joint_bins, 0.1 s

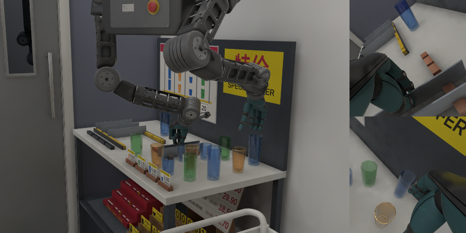R joints -58 2 17 138 32 -54 -11, 194 -283 189, -13 20 -97, 99 -2 -14, 96, tips 15 -12 123, 21 106 124, 4 106 125, -13 107 122. L joints -10 1 -51 83 -43 -96 119, 270 61 42, 3 6 -100, -44 -89 -7, 0, tips 15 -41 124, 24 -54 125, 6 -54 125, -10 -40 64. Torso joints 644. Base. Camera -1128 -829 519, 82 54 -20, 55 -83 1

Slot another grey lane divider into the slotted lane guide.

128 128 128 128 128 128 128 255 128 128 128 128 128 128 128 128 128 128 128 128 127 129 128 135 127 124 125 0 128 128 128 128 128 128 128 128 128 128 128 126 128 128 128 128
